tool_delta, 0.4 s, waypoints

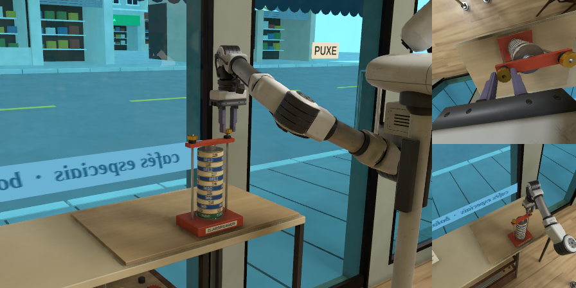R 41 258 1424, 0 100 -1, -81 0 -58, 29. Base. Camera 583, 0 21 98, 100 -1 0

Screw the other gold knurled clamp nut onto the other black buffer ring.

R499500504500500500471 B500500500
